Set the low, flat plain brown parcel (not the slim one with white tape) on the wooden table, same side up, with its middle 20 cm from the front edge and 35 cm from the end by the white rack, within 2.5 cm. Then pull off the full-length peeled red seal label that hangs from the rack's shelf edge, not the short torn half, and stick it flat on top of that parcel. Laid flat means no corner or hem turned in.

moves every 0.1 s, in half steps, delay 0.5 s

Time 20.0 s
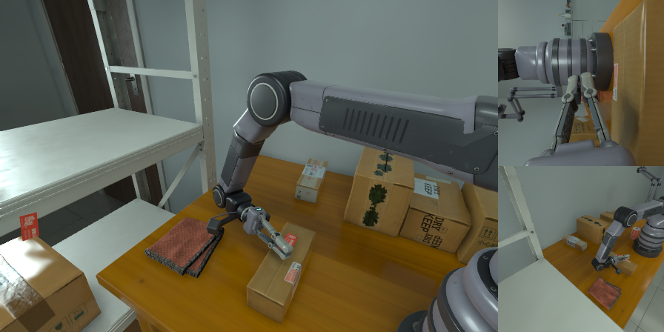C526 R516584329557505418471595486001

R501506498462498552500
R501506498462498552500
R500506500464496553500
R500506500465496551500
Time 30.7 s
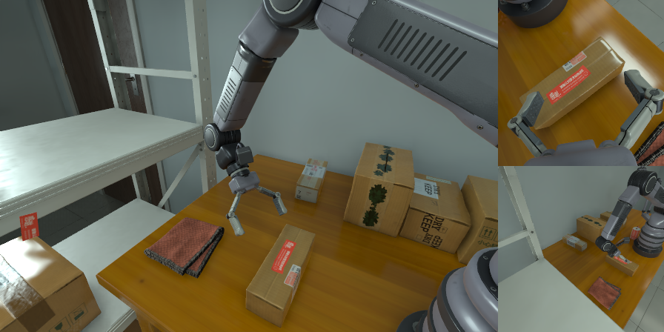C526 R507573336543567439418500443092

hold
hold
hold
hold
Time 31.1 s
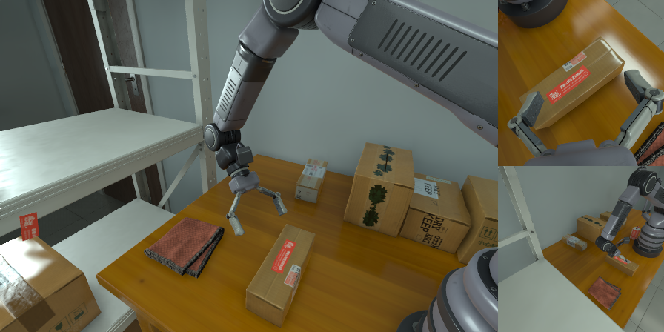C526 R507573336543567439418500443092

hold
hold
hold
hold
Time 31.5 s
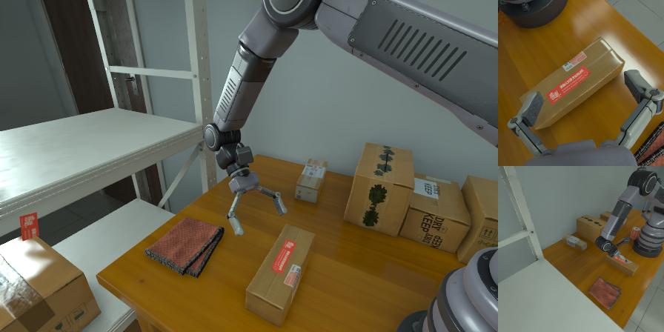C526 R507573336543567439418500443092

done
